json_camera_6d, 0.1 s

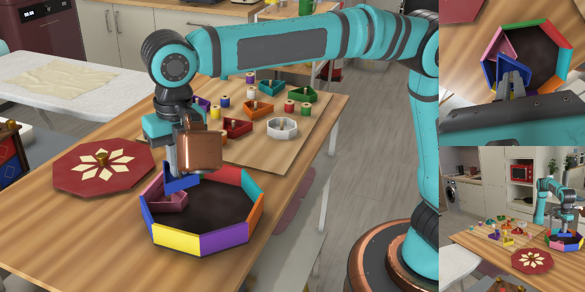R -79 43 835, 3 85 52, 88 -26 39, 9. Base. Camera 579, -2 -86 -52
{"arm": {"position": [-0.079, 0.043, 0.835], "rotation": [-0.470, -0.451, 0.759, 0.882, -0.265, 0.389], "gripper": 0.009}, "base": [0.000, 0.000, 0.000]}

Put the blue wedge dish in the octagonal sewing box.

{"arm": {"position": [-0.103, 0.067, 0.814], "rotation": [-0.662, -0.374, 0.649, 0.749, -0.361, 0.556], "gripper": 0.000}, "base": [0.000, 0.000, 0.000]}
